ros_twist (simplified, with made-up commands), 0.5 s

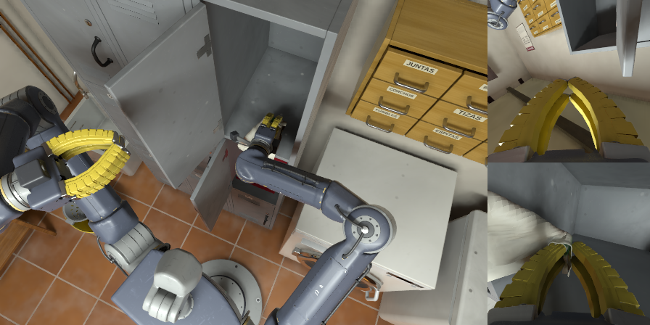R 623 129 1317, 90 25 -37, 35 10 93, 1. L 193 178 1763, 90 -43 3, 41 89 17, 0. Camera 132 -128 2229, 31 25 -92, 60 -80 -1

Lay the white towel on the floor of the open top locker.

right_twist: {linear: {x: 0.093, y: 0.026, z: -0.013}, angular: {x: -0.01, y: -0.05, z: -0.14}}
right_gripper: {position: 0.000}
left_twist: {linear: {x: 0.000, y: 0.000, z: 0.000}, angular: {x: 0.00, y: 0.00, z: 0.00}}
left_gripper: {position: 0.000}
